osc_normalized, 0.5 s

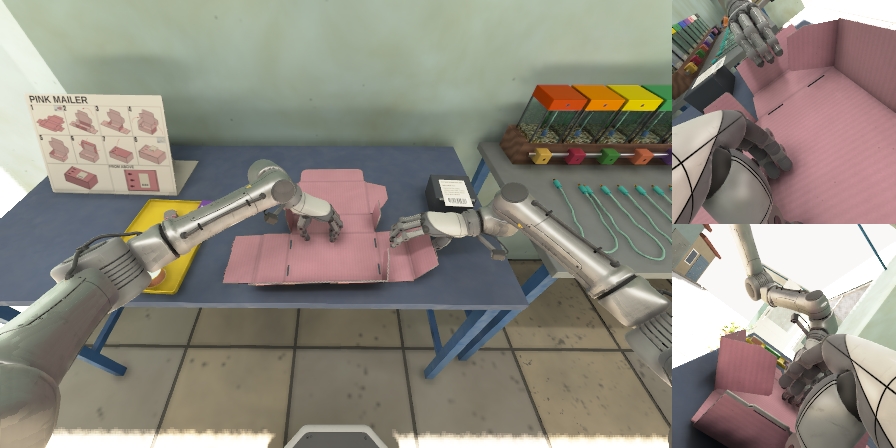R 571 -185 51, 1 59 -81, 1 81 59, 75, tips 11 5 134, 25 96 135, 7 96 135, -11 97 131. L 634 46 19, 1 0 -100, -9 100 0, 53, tips 13 -16 134, 25 -85 135, 6 -86 135, -11 -86 131. Base. Head 0 48. Camera 132 -1 631, 67 0 -74, 0 -100 0

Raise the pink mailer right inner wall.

[-0.008, 0.206, 0.307, 0.152, 0.001, 0.004, -0.42, 0.000, 0.010, -0.003, 0.000, 0.000, 0.000, 0.000, 0.000, 0.000, 0.000, 0.000, 0.000, 0.000, 0.000, 0.000, 0.000, 0.000, 0.000, 0.01, 0.000, 0.006, -0.002, 0.011, -0.008, 0.000, 0.000, 0.000, 0.000, 0.000, 0.000, 0.000, 0.000, 0.000, 0.000, 0.000, 0.000]
